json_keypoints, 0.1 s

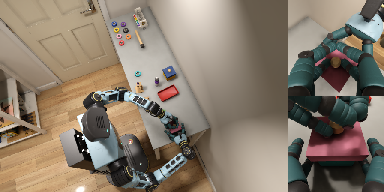R 489 -89 38, 6 86 -50, 100 -7 1, 112, tips 19 -67 131, 19 65 131, -19 52 132, -19 -51 132. L 496 -76 103, 44 -62 -65, -82 -57 -2, 0, tips 19 7 130, 19 -6 130, -19 -17 131, -19 16 131. Base. Camera 245 -352 1492, 10 38 -92, 90 -43 -8
{"right": {"points": [482.0, -192.6, 98.6, 423.5, -84.7, 38.0, 554.9, -93.4, 38.7], "thumb": [18.8, -67.2, 130.7], "index": [18.6, 65.4, 131.3], "middle": [-18.6, 51.7, 131.6], "ring": [-18.6, -50.8, 132.5]}, "left": {"points": [443.0, -2.4, 181.6, 487.5, -82.1, 103.2, 504.0, -70.8, 103.6], "thumb": [18.6, 7.1, 130.2], "index": [18.6, -5.9, 130.1], "middle": [-18.6, -17.2, 131.1], "ring": [-18.6, 16.4, 130.9]}, "base": [0.0, 0.0, 0.000]}

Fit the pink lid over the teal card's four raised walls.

{"right": {"points": [480.8, -199.2, 102.0, 422.4, -91.3, 41.3, 553.8, -100.1, 42.1], "thumb": [18.8, -66.2, 131.2], "index": [18.6, 65.5, 131.1], "middle": [-18.6, 66.9, 131.2], "ring": [-18.6, -67.1, 131.2]}, "left": {"points": [442.7, -2.3, 181.9, 487.2, -82.2, 103.5, 503.8, -70.8, 103.9], "thumb": [18.6, 5.9, 129.7], "index": [18.6, -2.0, 128.7], "middle": [-18.6, -12.1, 129.1], "ring": [-18.6, 11.8, 129.4]}, "base": [0.1, 0.1, 0.000]}
